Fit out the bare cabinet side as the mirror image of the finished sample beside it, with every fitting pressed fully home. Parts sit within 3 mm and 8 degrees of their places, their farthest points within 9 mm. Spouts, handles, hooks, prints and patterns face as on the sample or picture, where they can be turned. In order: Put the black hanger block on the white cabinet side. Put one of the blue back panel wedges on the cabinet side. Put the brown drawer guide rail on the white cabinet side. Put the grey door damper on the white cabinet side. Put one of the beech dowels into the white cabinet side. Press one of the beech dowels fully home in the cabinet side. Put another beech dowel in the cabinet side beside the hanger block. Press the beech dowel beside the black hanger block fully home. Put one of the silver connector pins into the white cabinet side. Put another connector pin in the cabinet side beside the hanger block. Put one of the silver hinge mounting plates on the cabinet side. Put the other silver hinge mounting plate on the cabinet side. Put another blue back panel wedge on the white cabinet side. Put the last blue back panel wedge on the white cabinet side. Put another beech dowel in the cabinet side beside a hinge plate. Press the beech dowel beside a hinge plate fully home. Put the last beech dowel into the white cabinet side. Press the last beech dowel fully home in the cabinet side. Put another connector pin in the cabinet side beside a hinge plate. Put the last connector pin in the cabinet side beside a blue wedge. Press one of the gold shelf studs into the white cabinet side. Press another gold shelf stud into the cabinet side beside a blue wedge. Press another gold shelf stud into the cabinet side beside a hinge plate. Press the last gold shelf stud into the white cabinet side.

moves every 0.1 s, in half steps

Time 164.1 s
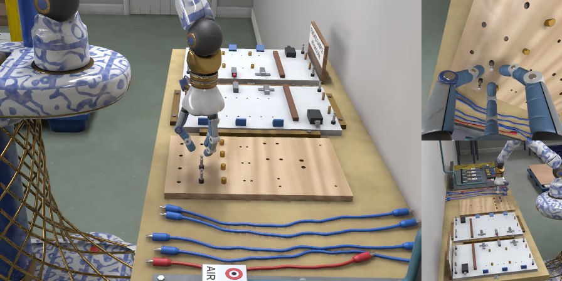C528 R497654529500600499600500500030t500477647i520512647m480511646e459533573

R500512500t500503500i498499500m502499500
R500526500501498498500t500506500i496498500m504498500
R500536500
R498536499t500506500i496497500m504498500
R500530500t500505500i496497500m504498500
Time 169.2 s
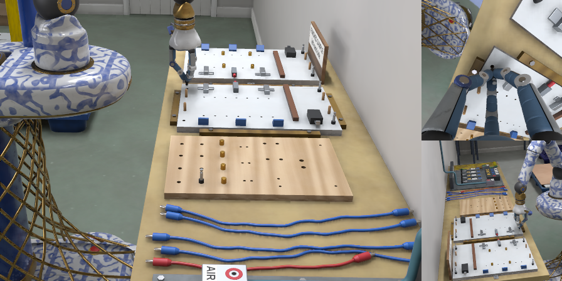C528 R484657647504600502600496500001t500494647i509506647m492505646e444524633

R498514499
R499512502
R500512500
R501512498
R501512498
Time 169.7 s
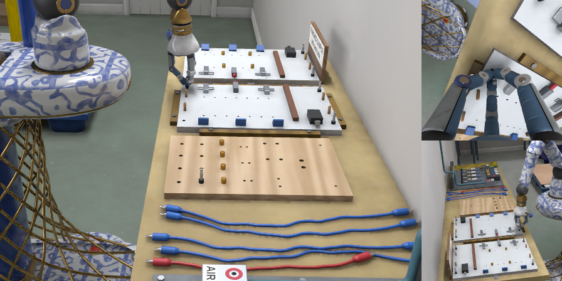C528 R484661647508600503600492500001t500494647i509506647m492505646e446525634

Rt501509495i486491491m511494494
Rt501510494i484491490m512494493
Rt501511494i484490490m513493492
Rt501510494
Rt501510494
R500506500t501510494
R498510499t501510495
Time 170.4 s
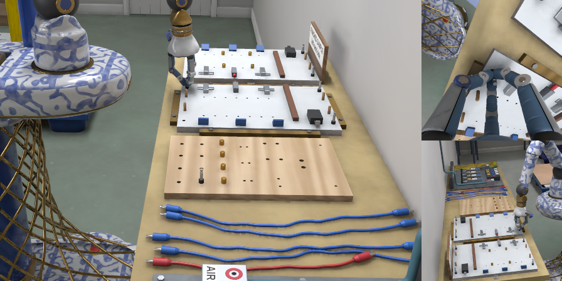C528 R484662647508600504600492500000t500495646i509506647m492505646e447525634

R498516499
R500522500
R500526500t501510495
R500528500t500511494i485491491m513493492
R500530500
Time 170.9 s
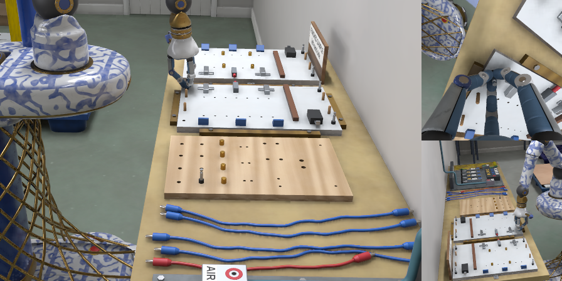C528 R483664647509600504600491500000t500495646i509506646m492504645e448526634

hold
hold
R502512501t500508496i489493494m510494495
R502498501t500503499i496497499m503498499
R502496501t500499500i501500500m500500499
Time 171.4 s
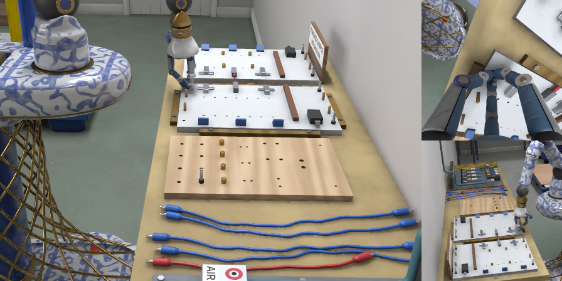C528 R483663647508600504600492500002t500494647i509506647m491505646e447526634

R500496500t500499500m499501500
R500484500t500499499i501501499m499501499
R501468498t500498499i501501499m499501499
R501452484t500493500i504503500m495503500
R504444466t500486500i510505500m489506501
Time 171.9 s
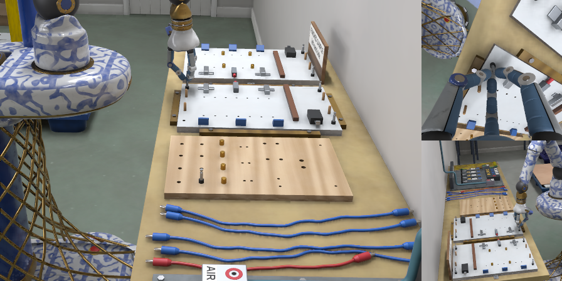C528 R484656645508600504600492500011t500489646i513509646m488507645e443522631

R507454435499500502500t500487501i511505500
R510472407t500491500i506503500m494503501e493478448
R512488391499500504500i502501500m498501501e506488445
R511496386e515494444
R512500385i499499500
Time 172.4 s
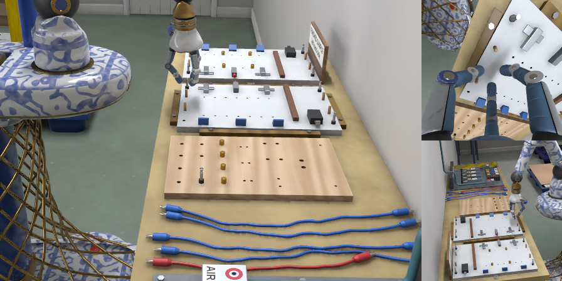C528 R486650620506600503600494500031t500477646i521512646m480511647e442517617

R512500385
R511502386498500501500
R512502385
R512500385499502504500
R512500385
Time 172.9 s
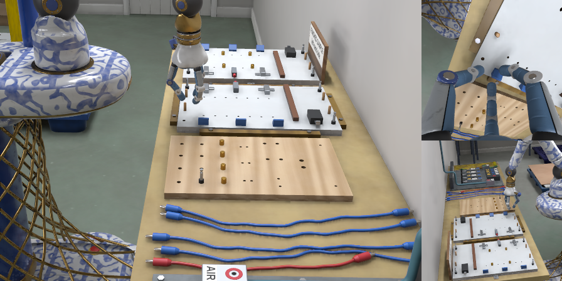C528 R489650590504600503600496500030t500477646i520511646m480511647e446517602

R512500385498500501500
R512500385
R511500386498500501500
R511500386
R514500385498500501500
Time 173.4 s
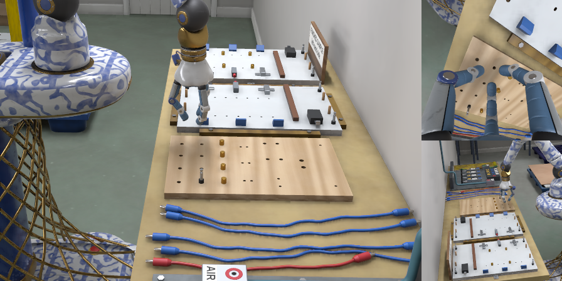C528 R492650560503600502600497500030t500477646i520511646m480511647e450521587

R514500385
R511500386498500501500
R511500386
R511500388e521536452
R512502393498500501500e520538454
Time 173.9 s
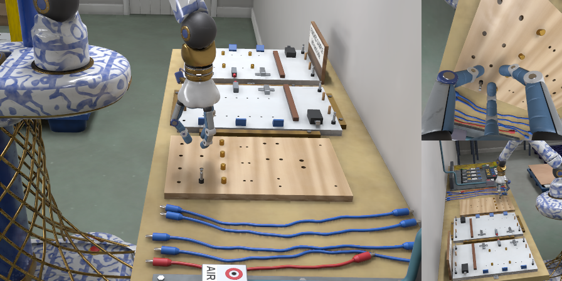C528 R495650530502600502600498500030t500477646i520511646m480511647e455529573

R510504407
R509506423498500501500
R506514447
R503520470
R502516488
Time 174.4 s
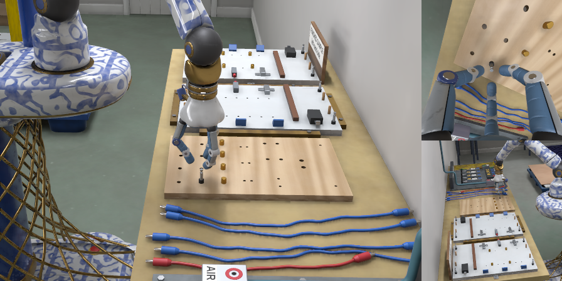C528 R497654515500600501600500500030t500477646i520511646m480511647e458538563

hold
hold
R500498500499502502500
hold
R500500500500500500500
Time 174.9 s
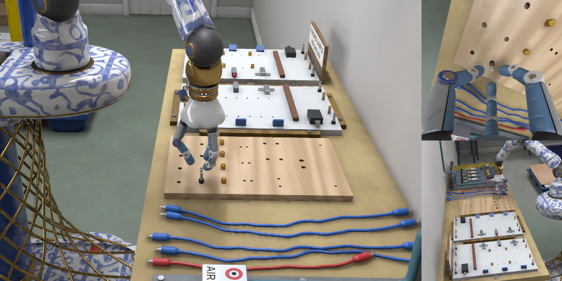C528 R497654514500600500600500499030t500477646i520511646m480511647e459539563

hold
hold
R502512501t500502500i498499500m502499500
R502526501t500504500i496498500m504498500
R500534500498500499500m504498500
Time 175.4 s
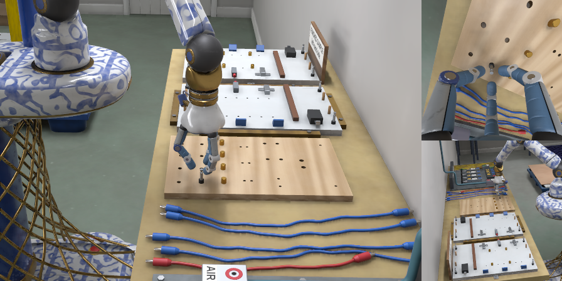C528 R497657514500600500600500500025t500480646i518510646m482510647e459540562

R500534500t500504500i496498500m504498500
R500530500t500504500i496498500m504497500
R500520500t500504500i496498500m504497500
R500510500t500504500i496498500m505497500
Rt500504500i496497500m505498500
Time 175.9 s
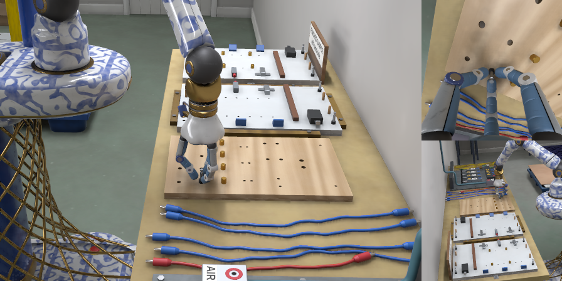C528 R497663514500600500600500500012t500486646i512507647m488507647e461543561

Rt500504500i496497500m505498500
Rt500504500i496497500m505497500
Rt500504500i496498500m505497500
Rt500504501i495497500m505497500
Rt500503498i495497497m505497496
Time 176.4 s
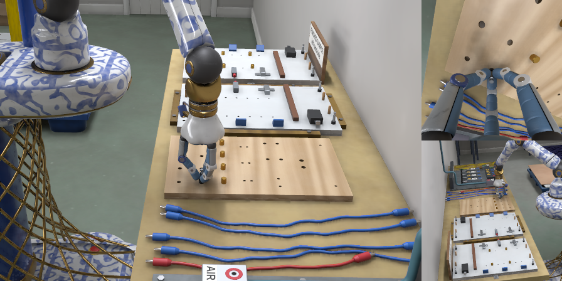C528 R497663514500600499600500500004t500489647i509505648m493504648e461543561

Rt500507495i490494493m510494492
R500500500t500510493i486492489m514492489
R500488500i487493491m513493491
R499472502i488493492m512493492
R497454510
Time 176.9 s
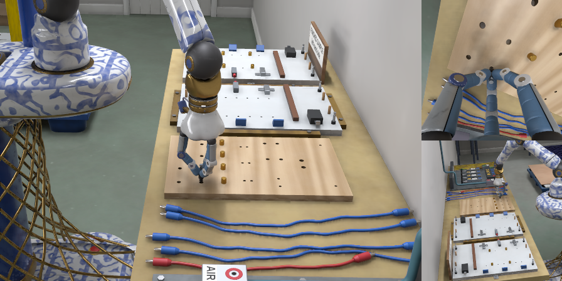C528 R497659515500600499600500500001t500490646i507505646m494504646e460542561

R496442522
R491444552
R488454582
R483472605
R480488613i489492493m511493493
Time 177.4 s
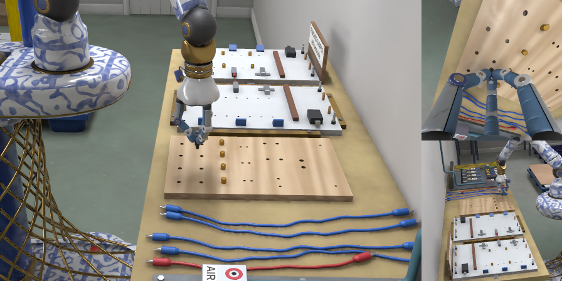C528 R494648533501600499600499500001t500490646i507505646m494504646e454529573

R480498615
R481500618
R481500618
R481500618
R480500615
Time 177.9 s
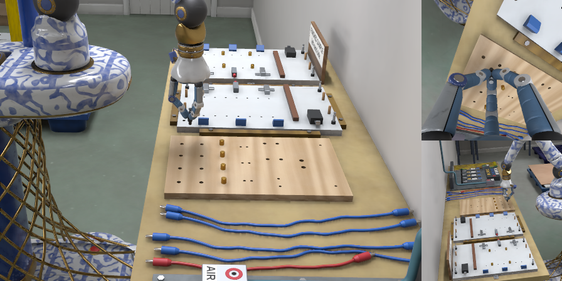C528 R489648561501600499600499500001t500490646i508504646m494504646e449520589

R480500615501500502500
R481502609
R484506600i489491492
R486518579
R491530558
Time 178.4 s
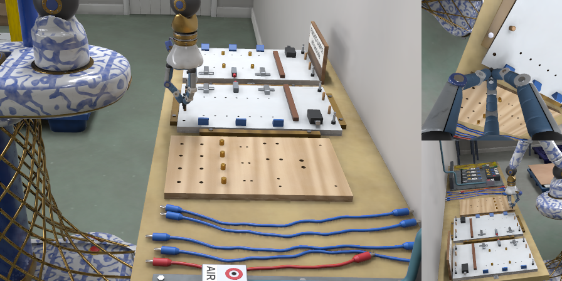C528 R485651589500600499600500500001t500490646i508504646m494504646e446517601

R495534532
R498528512
R499516502
hold
hold
hold
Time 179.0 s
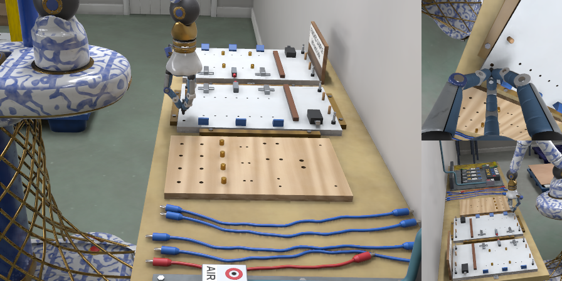C528 R484656592500600500600500500001t500490646i508504646m494503646e450520602

hold
R502512499502500501500
R503522497506500502500
R503522497
R501516498
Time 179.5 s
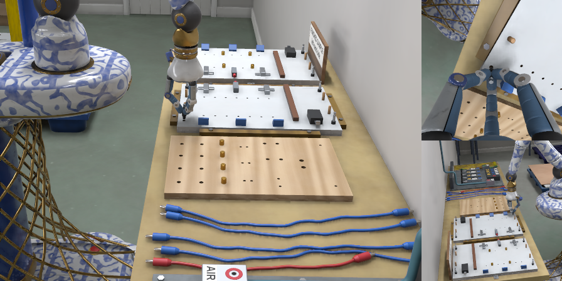C528 R485660591499600502600501500001t500490646i508504646m494503646e453522600

R498512499
R500512500
R500510500
R500510500
R500508500
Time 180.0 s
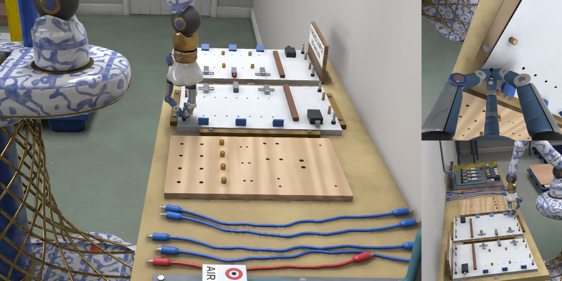C528 R485662591499600502600501500001t500490646i508504646m494503646e456524599

R500506500
hold
hold
R500506500
R500510500t500510495i490491493m510493494
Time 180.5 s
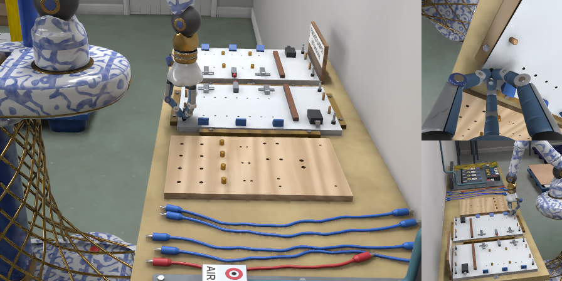C528 R485662591499600502600501500001t500490646i508504645m494503646e456524599

R500516500
R500520500
R500524500
R500530500i487494492m512493492
R498530499
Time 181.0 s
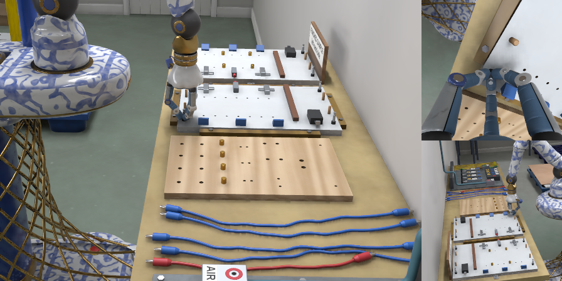C528 R485664591500600502600500500001t500489646i508503644m494502644e458525598

hold
hold
R498512499t500507497i490496496m509495496
R498498499t500502499i496498499m503498499
R500498500t500499500i500499500m500500499e497498510
R500496500t500499500i501500499m499500499e499498510
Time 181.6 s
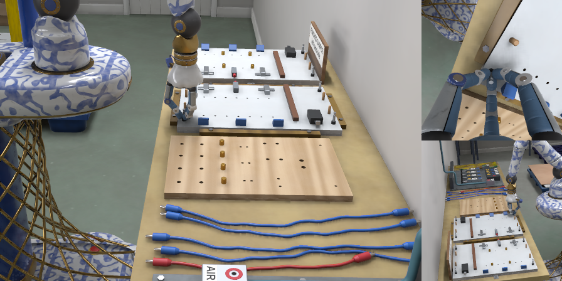C528 R485663591499600502600501500002t500489646i509504645m494503645e457525599

R500486500t500498500i502500499m498500499
R501472498t500498499i502501499m498501499
R504458495t500494499i506503500m494504500
R511448485t500490500i510506501m488507501
R528454463t500491501i509506502m489507502
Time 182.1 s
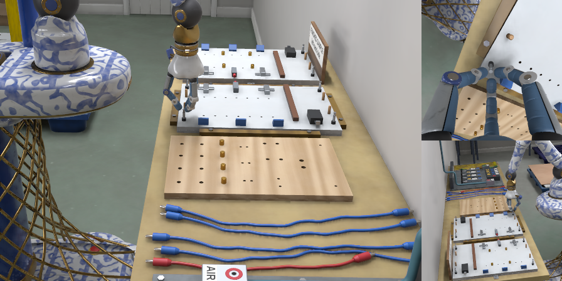C528 R486655590499600502600501500016t500482645i515507645m488507644e451520600

R546464439498500499500t500494501i506505502m492505502
R559482424m496503502
R562494419m498502501
R559500422
R556500427i501501500
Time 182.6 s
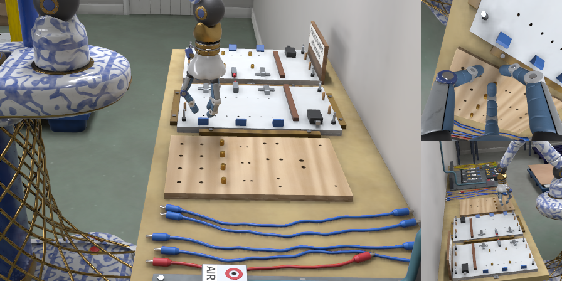C528 R500650571499600502600501500032t500476646i520512646m480512646e455524593

R548502437497500497500m499500500
R539508447
R528514464
R517518480
R507514492
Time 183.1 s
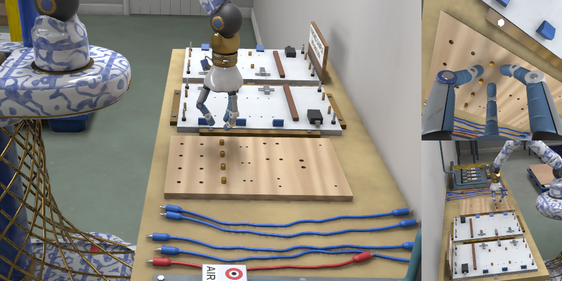C528 R509653560500600501600500500033t500476646i521512646m479512647e461530587

hold
hold
hold
R500514500t500502500i498499500m502499500
R500530500t500504500i496498500m504498500
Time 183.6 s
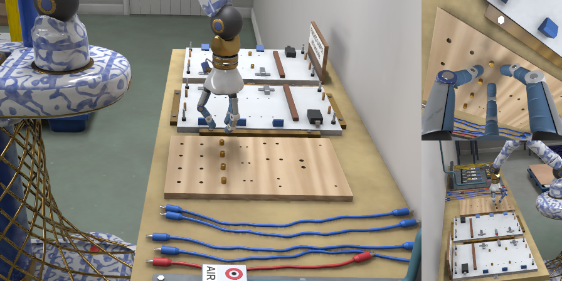C528 R509655559500600500600500500032t500476646i521512646m479512646e462531587

R500542500t500504500
R499542502498500499500t500504500i496498500m504498500
R499536502t500504500i496497500m504498500
R499524502t500504500i496497500m504498500
R500512500t500504500i496497500m504497500
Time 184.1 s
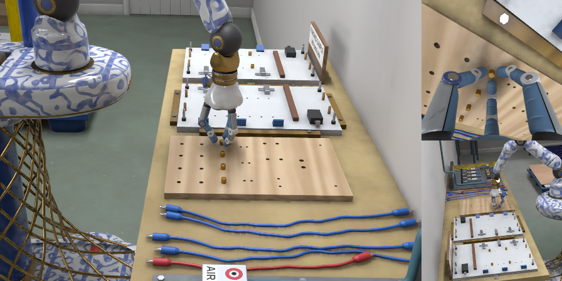C528 R509664559500600499600500500019t500483646i515509647m485509647e467536585

Rt500504500i496498500m504497500
Rt500504500i496498500m504497500
Rt500504500i496498500m505498500
Rt500504500i496498500m505498500
Rt500501500i498499499m502499499
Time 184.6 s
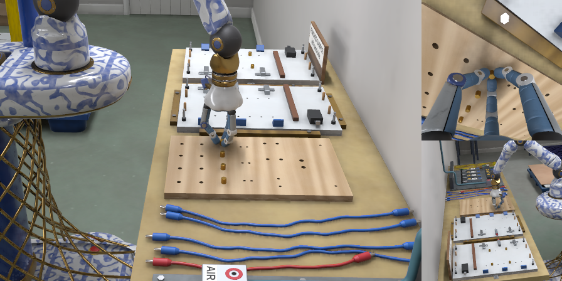C528 R509665559500600499600500500009t500488647i511506647m489506647e467537585

R500498500t500505497i492495495m508495495
R500488500t500510494i485492490m514491490
R500474500t500514492i482490488m517490488
R502454507t500513493i483491489
R508442521500498500500
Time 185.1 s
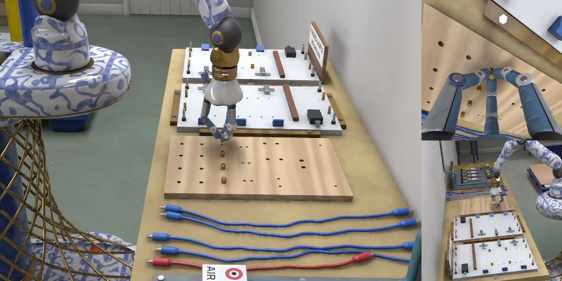C528 R509659560500600499600500500006t500489646i510505646m491505646e465534587

R520444552500494500500m516491490
R531456578499492502500
R537474597499490502500
R541490606500490500500
R542498609500490500500
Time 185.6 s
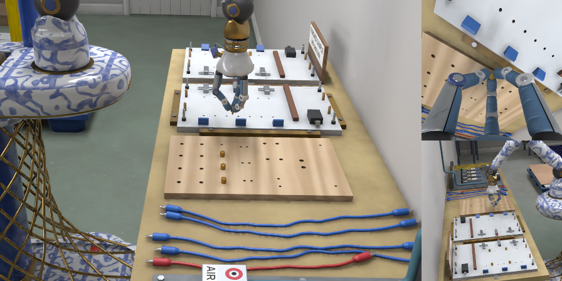C528 R516650577500600499600500506006t500489646i510505646m491505646e462530599

R542500609502490501500
R542500609502490501500e514518557
R542502611500490500500
R542500611500490500500
R541500606501490498500
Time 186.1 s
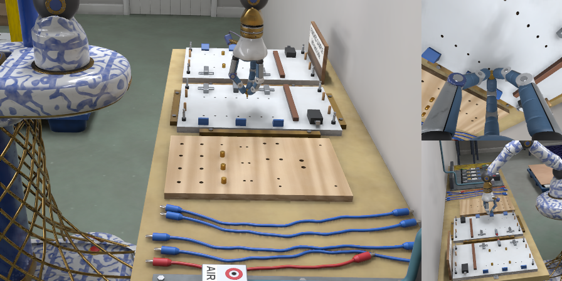C528 R528650609499600499599501516006t500489646i510505646m491505646e466535614

R538502601501490498500
R536508595502490499500
R529520576502490501500
R522530553500492500500
R510532528501494498500
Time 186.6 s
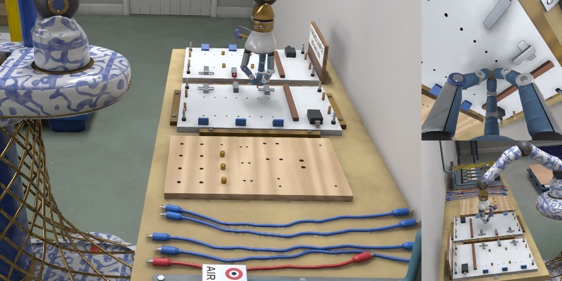C528 R537654631499600499597501524006t500489646i510505646m491505646e471544623

R503528511501496498500
R500516500m515490490
hold
R500500500
hold
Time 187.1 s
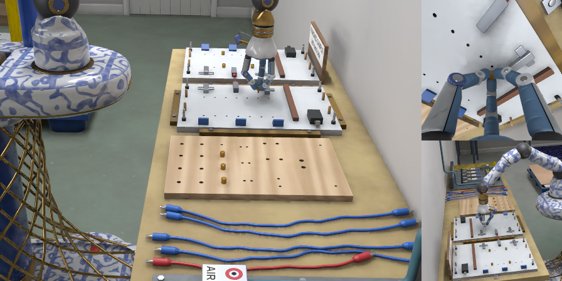C528 R537658632500600499597500526006t500489646i510505646m491505646e472546624

R500500500
R500510500
R501518498
R501520498
R500516500
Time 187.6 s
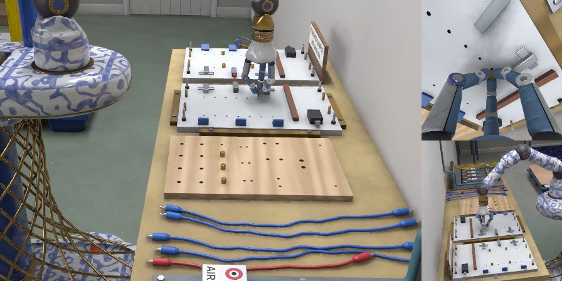C528 R537661632500600499597500526006t500489646i510505646m491505646e473548624

R500514500
R500512500
hold
hold
hold
R500506500t500518489i477488484m521487484
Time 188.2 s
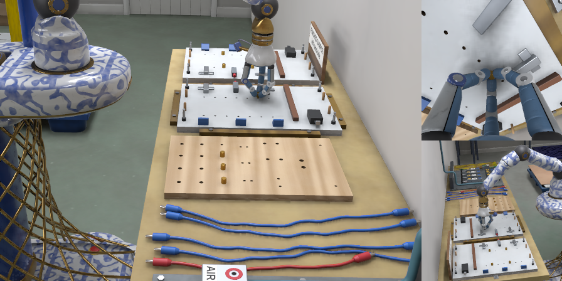C528 R537663632500600499597500526006t500489646i510505646m491505646e474549624

R500512500t500519488i476487482m523486482
R500516500
R500518500
R500524500
R500530500
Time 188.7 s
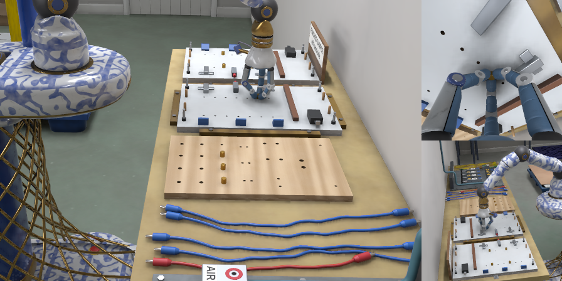C528 R537665632501600499597500526005t500489645i509505645m491504645e475551625

R500530500m524487482
hold
hold
R500512500t500510496i487493493m513493493
R500498500t500500501i499500500m501500500
R500496500t500499500i501500500m499500500
